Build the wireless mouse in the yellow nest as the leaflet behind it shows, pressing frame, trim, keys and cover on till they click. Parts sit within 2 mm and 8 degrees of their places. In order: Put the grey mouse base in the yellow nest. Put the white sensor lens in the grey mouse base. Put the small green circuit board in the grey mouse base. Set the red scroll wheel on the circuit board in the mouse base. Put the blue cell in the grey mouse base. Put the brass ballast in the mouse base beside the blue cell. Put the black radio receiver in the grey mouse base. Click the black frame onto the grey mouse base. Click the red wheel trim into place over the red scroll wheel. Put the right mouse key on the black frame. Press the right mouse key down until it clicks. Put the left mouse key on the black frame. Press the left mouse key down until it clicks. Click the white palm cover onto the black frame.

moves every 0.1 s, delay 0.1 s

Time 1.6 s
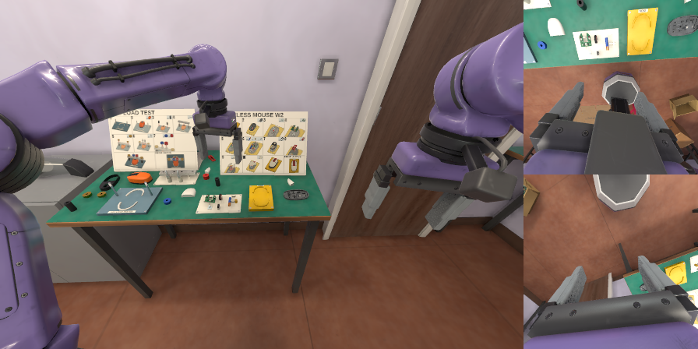C536 R560563299500600500403500522094e611531237 L471567356500600500598500478094e424523287

hold
B500500503
B501500510
B503500521
B504500532
L498501501 B505500543
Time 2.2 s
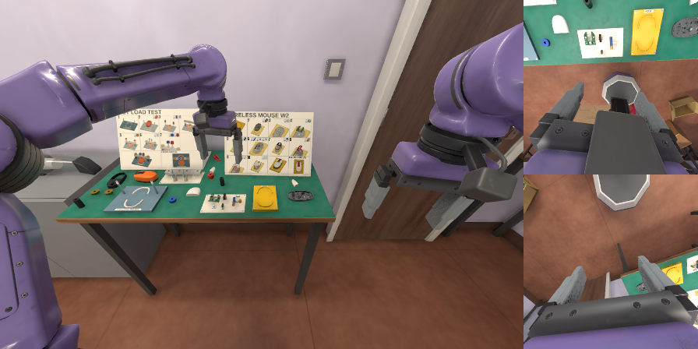C536 R560563299500600500403500522094e611531235 L471567356500600500597500478094e424523288

R498500501 B505500551
L498500499 B506500559
B507500566
B509501572
L499500501 B509501577
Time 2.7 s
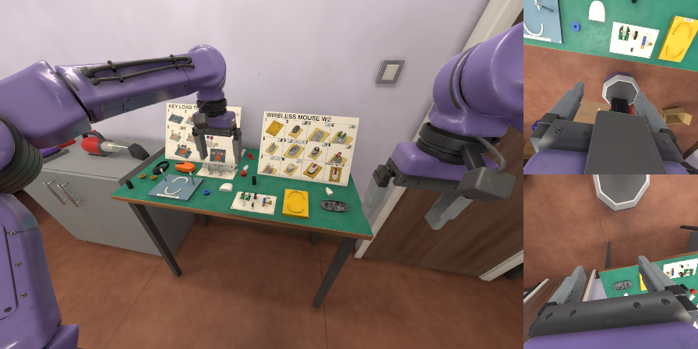C536 R560563299500600500403500522094e611531234 L470567356500600500597500478094e425523289

R499500501 L499500501 B509501580
B509501582
B510501582
B509501581
B509501579
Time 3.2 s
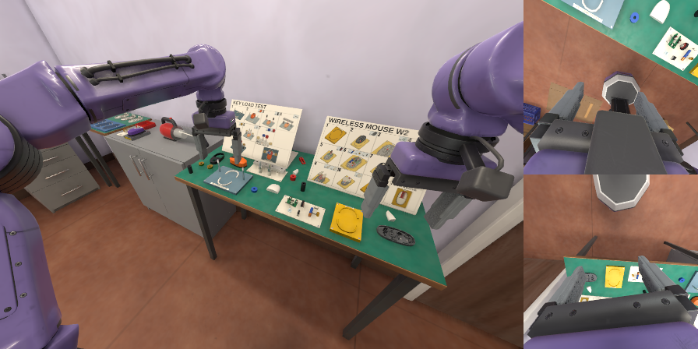C536 R560563299500600500403500522094e611531233 L470567356500600500597500478094e426523289

B508501575
B508501570
B507501563
B507500556
R501500499 B505500547
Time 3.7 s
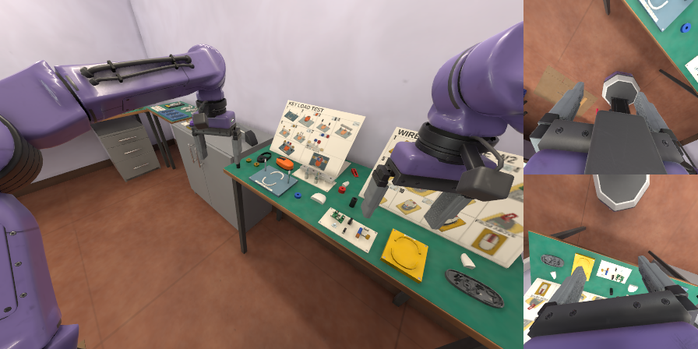C537 R560563299500600500403500522094e611531234 L470567356501600500597499478094e425523288

B504500538
L501499499 B503500528
B502500518
L502500500
R502500499 L502500500
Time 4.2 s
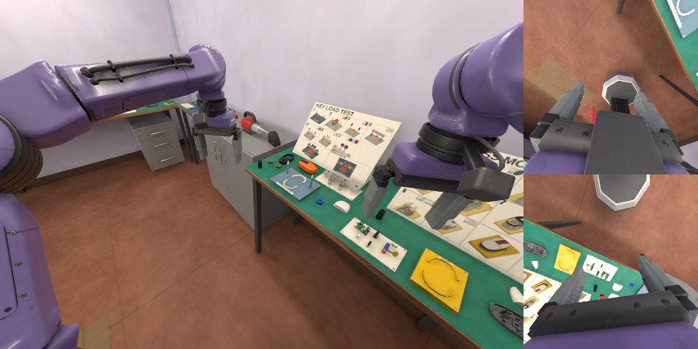C537 R560563299500600500403500522094e611531236 L470567356501600500597499478094e424523287

hold
hold
hold
hold
R507504498500499500480
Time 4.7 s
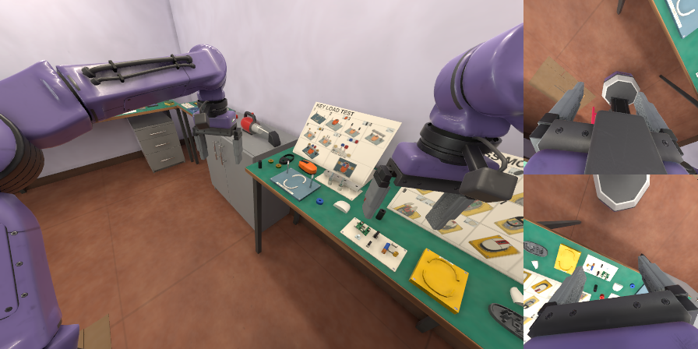C537 R560563299500600500403500522094e611531237 L471567356500600500597500478094e424523287

R517510495500498500500
R536521490500493500500
R552530486500487500500e535539478
R565538483500480500500e541552472
R571542481500476500500e539559467
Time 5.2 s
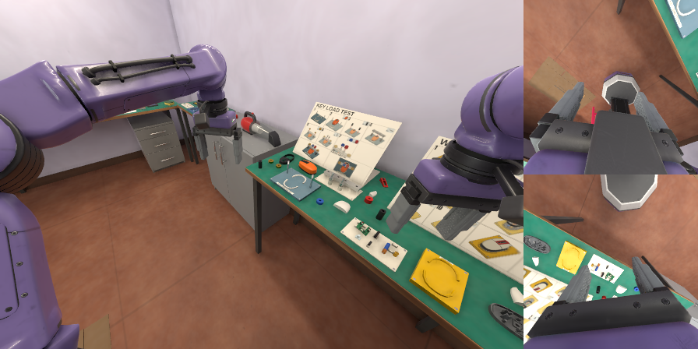C537 R572569296500600500401500513074e618538232 L471567356501600500597500478094e424523287

R574544480500474500500e533562463
R575545479500473499500e526563461
R575545479500472499500
R575545479499472499500
R576545479499472499500
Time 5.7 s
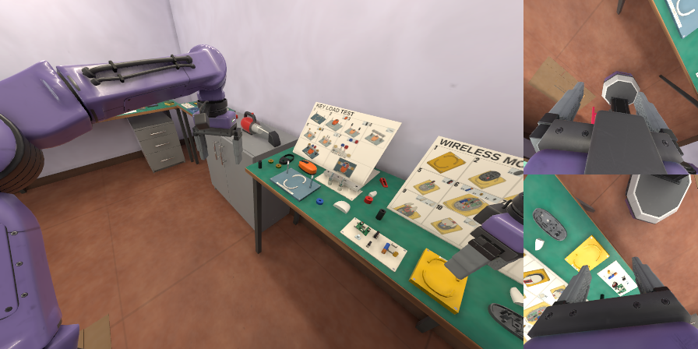C536 R602587288499600501403499476074e631563218 L471567356500600500597500478094e424523287

R576545479499472499500
R576546478500473499500
R575545479500474499500
R570543480500479499500
R561539483499484499500
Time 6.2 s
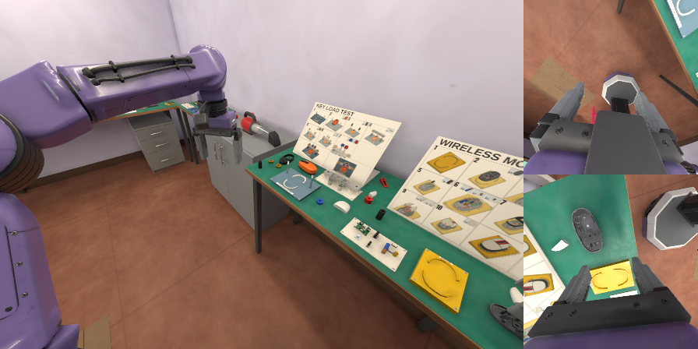C536 R632606279499600501419499442074e632583203 L471567356500600500597500478094e424523287

R543532488
R525524493
R511516497
R504509499
R502504500501500499500
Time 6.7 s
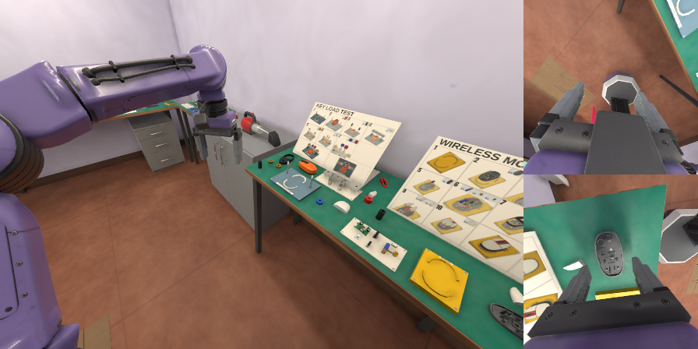C536 R646617275499600499425499434074e630590199 L471567356500600500597500478094e424523287

hold
hold
hold
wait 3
R499507500
R499515500
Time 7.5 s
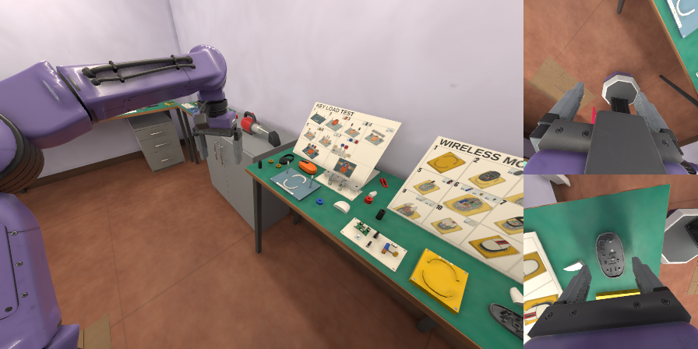C536 R647618275500600500425500434074e630591198 L471567356500600500597500478094e424523287

R499525500
R499529501
R500526500
R500520500
R500511500
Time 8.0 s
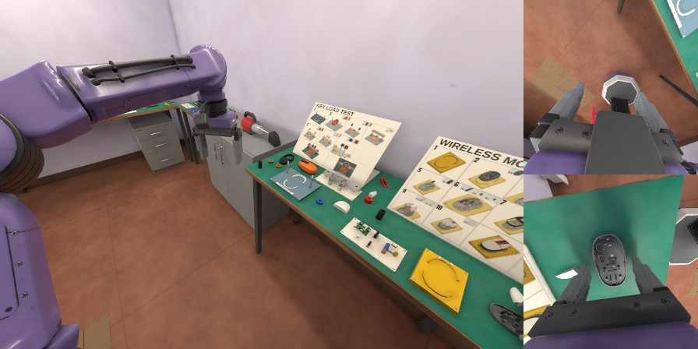C536 R646627276500600500425500434074e629594197 L471567356500600500597500478094e424523287

hold
hold
R499500500499500500479
hold
R500500500
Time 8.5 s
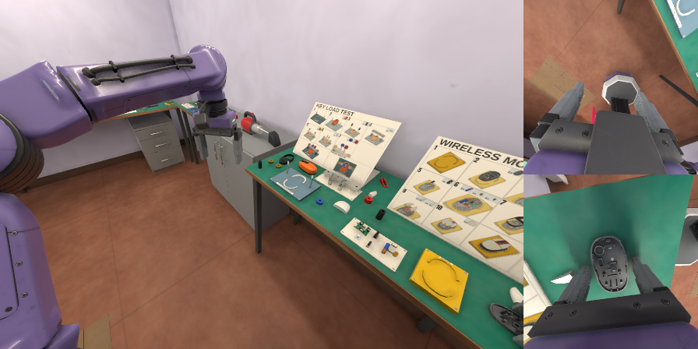C536 R647629276500600500425500434072e628595196 L471567356500600500597500478094e424523287

R500500500500500500500
hold
hold
R500493500
R500485500
R500470500
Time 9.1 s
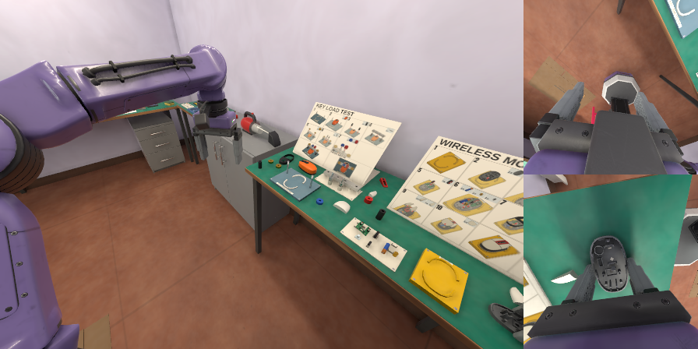C536 R646629276500600500425500434057e628595197 L471567356500600500597500478094e424523287

R498459502500502500500
R492459509500514500500
R485467516500528500500
R478480522500541500500
R475491525500549500500
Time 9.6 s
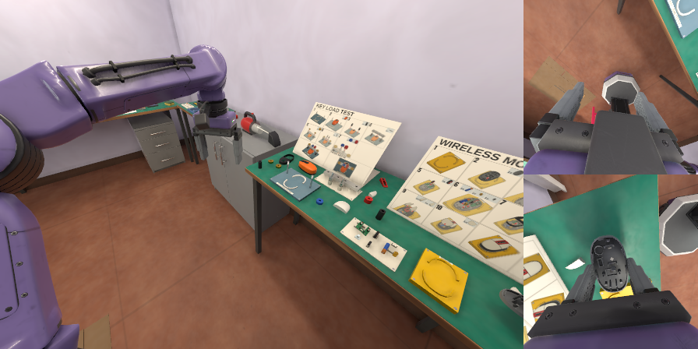C536 R644615279500600500414500448057e631588200 L471567356500600500597500478094e424523287

R473497527500553500500
R474500527500554500500
R473501527500554500500
R474501527501555500500
R473501527501555500500
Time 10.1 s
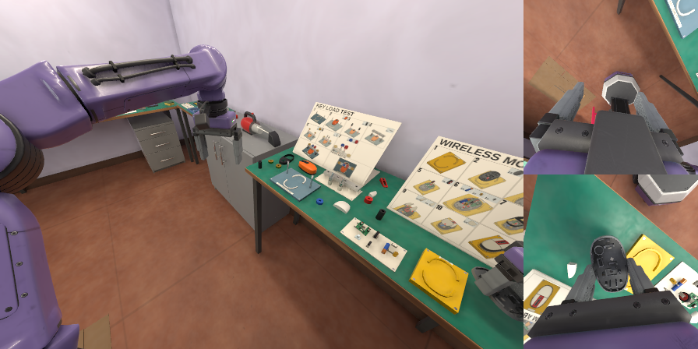C536 R633613290500600499402500520057e633578208 L471567356500600500597500478094e424523287

R474502527501553500500
R474506526501544500500
R476511525501533500500
R482513518501519500500
R489514511
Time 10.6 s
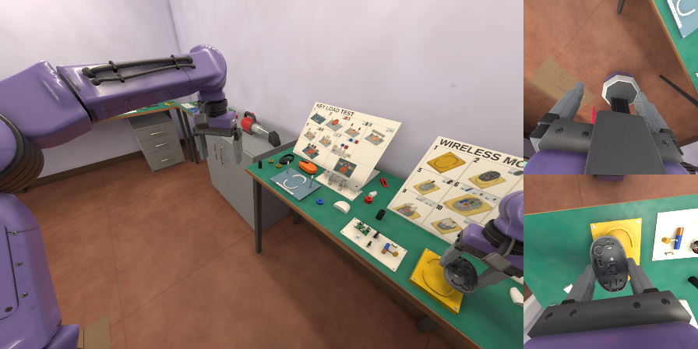C537 R623616300501600500433501574057e633570217 L471567356500600500597500478094e424523287

R495511504
R499507501
R500504500
hold
hold
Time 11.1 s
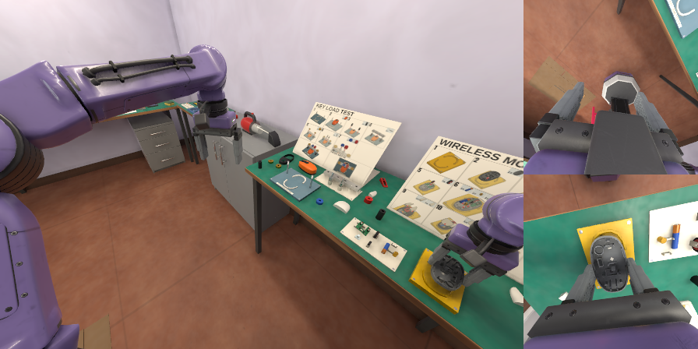C536 R621619302500600500437500577057e632569219 L471567356500600500597500478094e424523287

hold
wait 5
R500504500
R500509500
R500514500499500500500
R500515500
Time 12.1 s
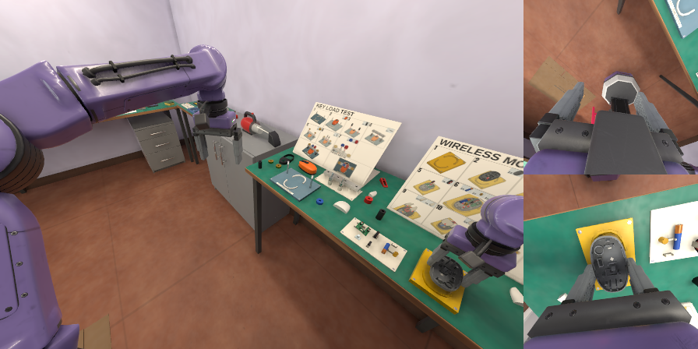C536 R621621302500600500436500577057e633570219 L471567356500600500597500478094e424523287

R500513501
R500511501
hold
hold
hold
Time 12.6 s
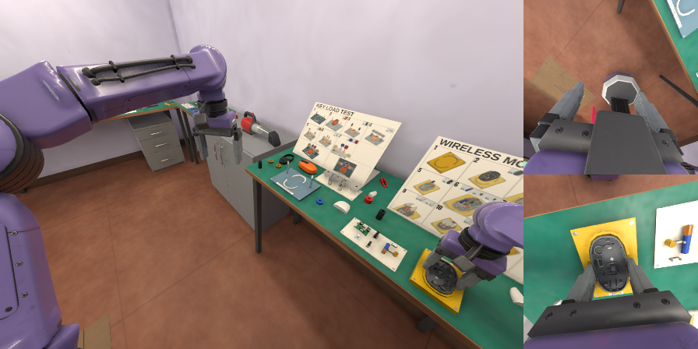C536 R621626303500600499436501577057e633570220 L471567356500600500597500478094e424523287

hold
R500501499500501500511
R500500500
hold
hold
hold
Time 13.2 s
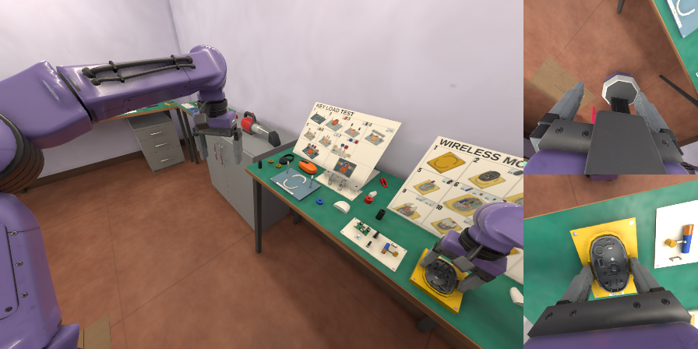C536 R621626303500600500437500578068e633570220 L471567356500600500597500478094e424523287

hold
R500496499
R500489500
R499478501
R497467503
R488465510498500503500
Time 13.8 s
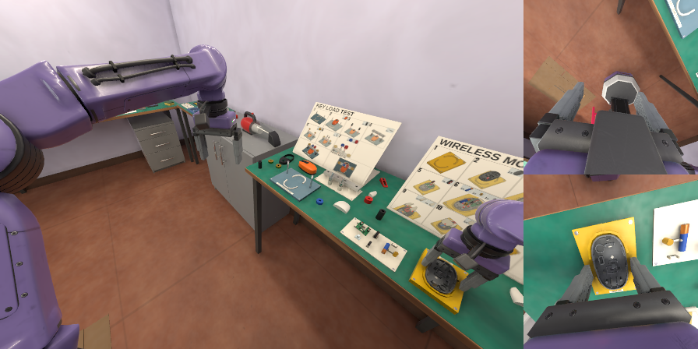C537 R621623303500600499437501578068e632570220 L471567356500600500597500478094e424523287

R474473522495500507500
R460484536492501511460
R447493547488502515460e476468567
R439497553487503518471e468475577
R435498556486503519500e461486580
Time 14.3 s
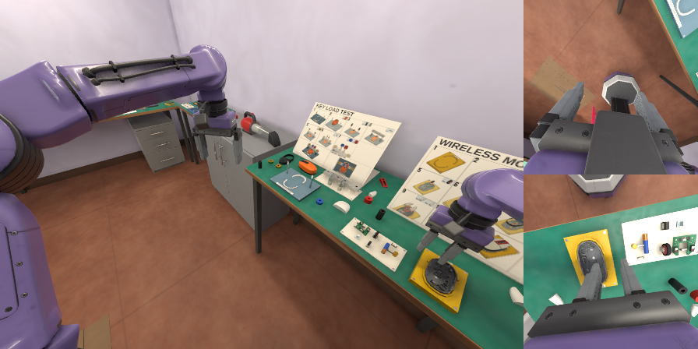C536 R610613312490599492438500578028e628559234 L471567356500600500597500478094e424523287

R437499554487503518500e457496575
R444501549490502514500e458504566
R456504538493501510500
R472508524
R486510512
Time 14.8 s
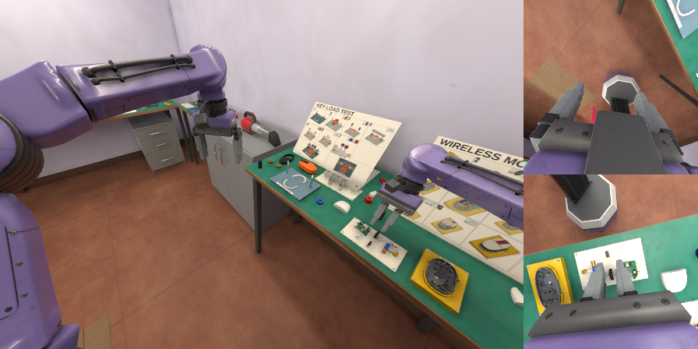C537 R587613333468592475440501580022e612556263 L471567356500600500597500478094e424523287

R495509504
R500506501
R500503500
hold
hold
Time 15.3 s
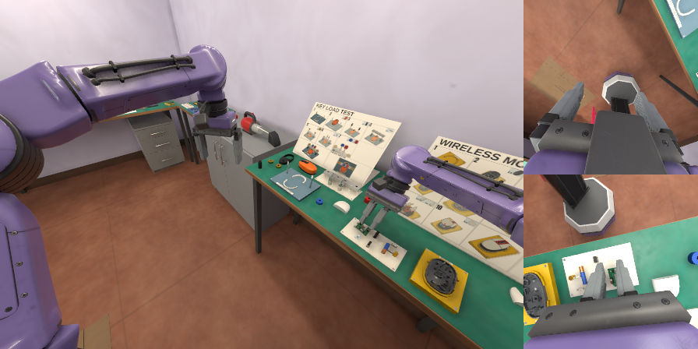C536 R583616336466591474440500580022e609558267 L471567356500600500597500478094e424523287

hold
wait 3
R495504496
R490510492
R486518489
R486523489
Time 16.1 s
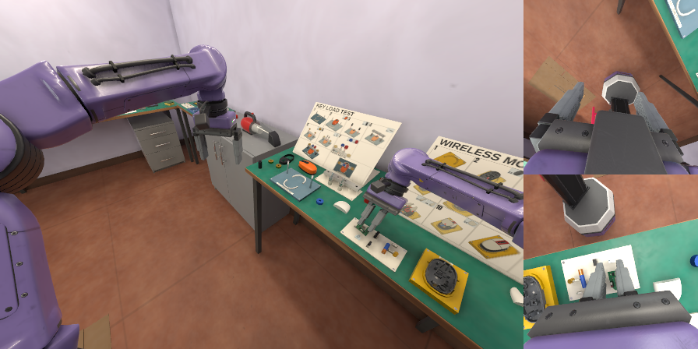C537 R581618335466591475440500580022e610558266 L471567356500600500597500478094e424523287

R490522492
R495518496
R498511499
hold
hold
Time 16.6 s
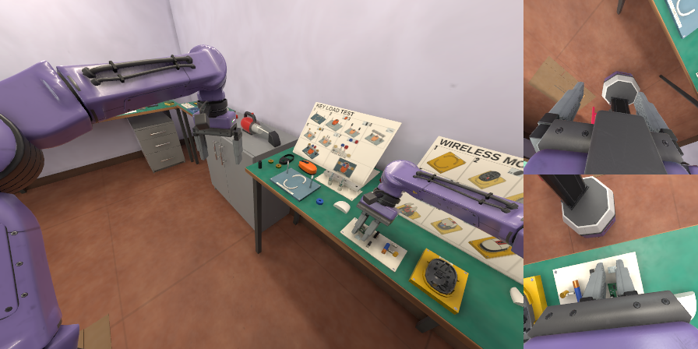C537 R578625332466591474440500580022e612560265 L471567356500600500597500478094e424523287

R500500500500499500485
hold
hold
hold
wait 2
R500492500
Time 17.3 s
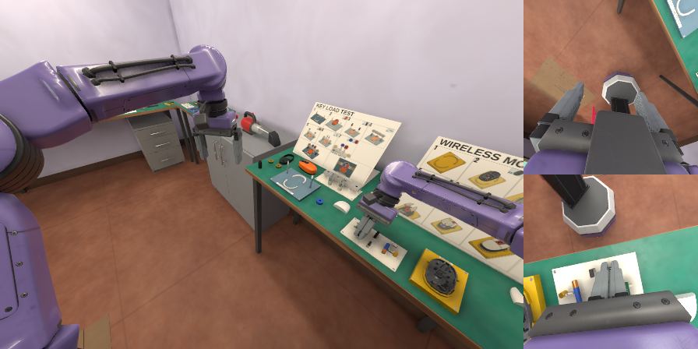C537 R578625332466591474440500580005e611560265 L471567356500600500597500478094e424523287

R500483499e502497495
R502467498
R506458495
R520461486
R536473475
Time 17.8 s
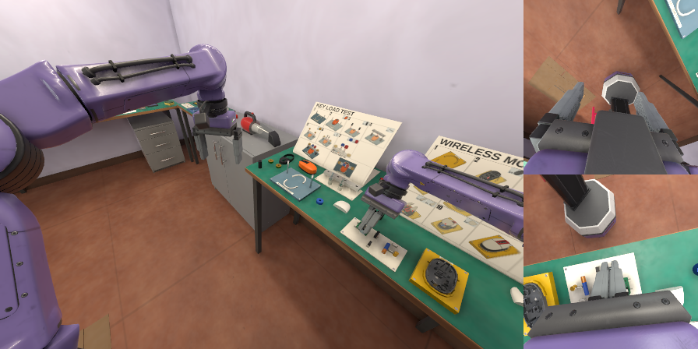C537 R579615331466591474440500580005e612557264 L471567356500600500597500478094e424523287

R553487463500499501500e529500460
R565496455500498501500e533507453
R572501450500497500500e533513450
R572502450
R566505453499498500500
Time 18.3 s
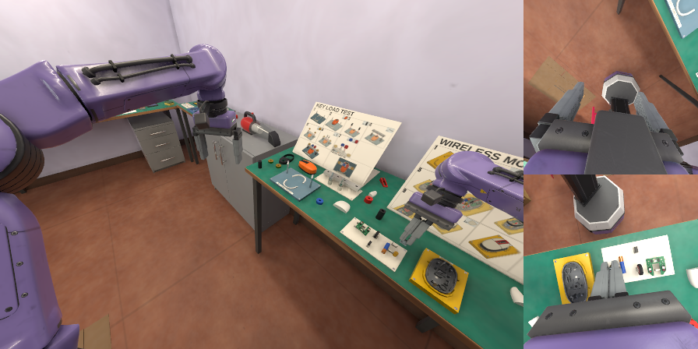C536 R602610316466591475438499579005e622556248 L471567356500600500597500478094e424523287

R557508460499498500500
R540512472
R523515484
R510513492
R503509497
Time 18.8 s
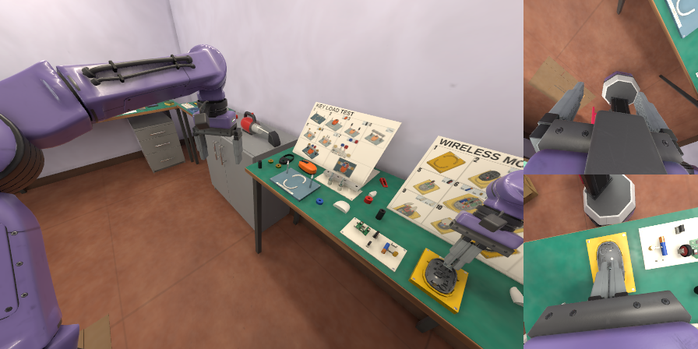C536 R620614303467590474437499578005e629561234 L471567356500600500597500478094e424523287

R501505499
hold
hold
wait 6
R500504501
R500509501
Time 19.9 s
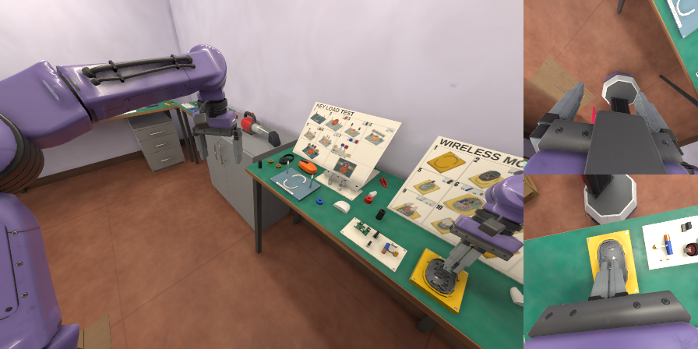C536 R621616302467591473437500578005e629562234 L471567356500600500597500478094e424523287

R500513501
R500515500e502508500
R500514500
R500511500
R500507500
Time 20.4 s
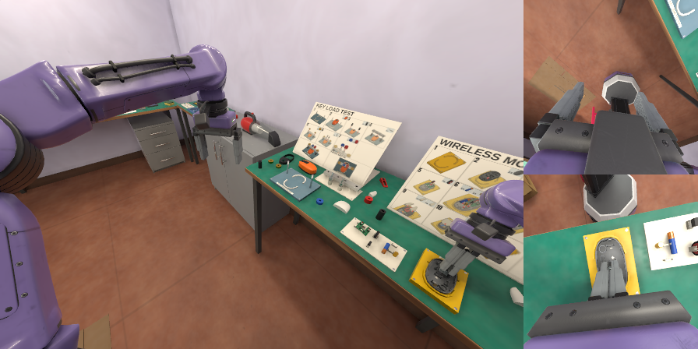C537 R621621303467591473437500578005e629564234 L471567356500600500597500478094e424523287

hold
hold
hold
R500501500500501500505
hold
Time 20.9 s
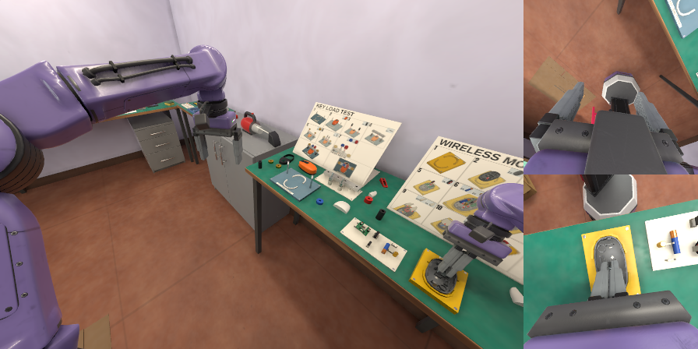C536 R621622303467591473437500578006e630565235 L471567356500600500597500478094e424523287

hold
R500501500
R500500500
R500494500
R500487500
R497477502500498500500
R494471506501495501500
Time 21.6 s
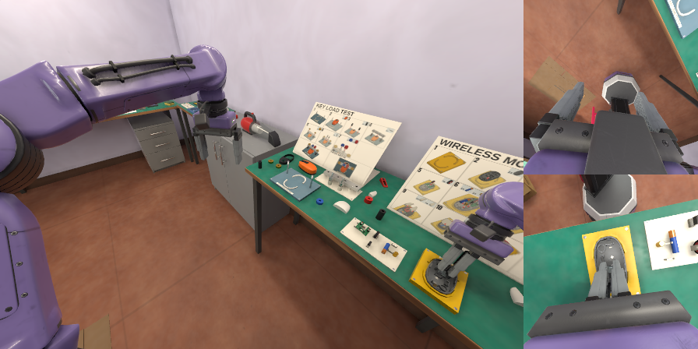C537 R621621303467591474438500578010e629564234 L471567356500600500597500478094e424523287

R485476515505484503500
R477485523510471506540e492496522
R471494530514459507540e491501527
R469499533517453507540e491504528
R469500535519451506516e491505526
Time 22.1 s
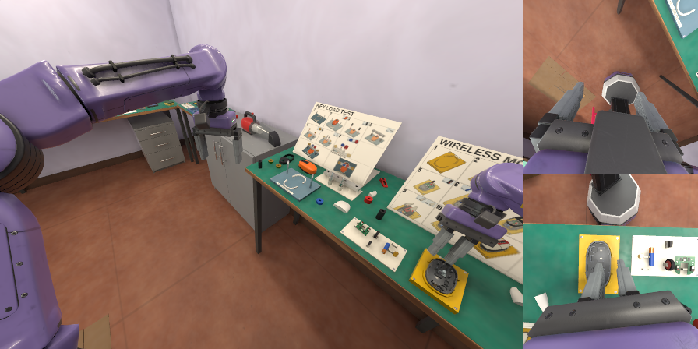C536 R615612309469591473419490558040e627561240 L471567356500600500597500478094e424523287

R468501535521451504500e492507522
R469501536524452502500e494509518
R469501537526452500500e496510513
R469500538528453498500e497510512
R468500539528455496500e498512509
